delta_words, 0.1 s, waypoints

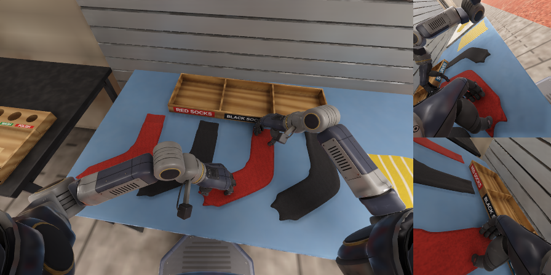R 222 561 390, 0 100 0, -59 0 81, 48, tips 15 15 124, 21 78 126, 4 78 125, -12 79 122, -27 81 109. L 30 556 177, 0 100 0, -99 0 -11, 47, tips 15 -16 124, 21 -78 126, 4 -78 125, -12 -79 122, -27 -81 109. Base. Head 0 55. Camera 1377, 0 82 57, 100 0 0

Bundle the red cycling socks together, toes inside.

R down 2 tipaway 0 open 1t500500500i500500500m500501500r500500500l500500500 L down 2 open 1t500500500i500500500m500500500r500499500l500500500 B500501500
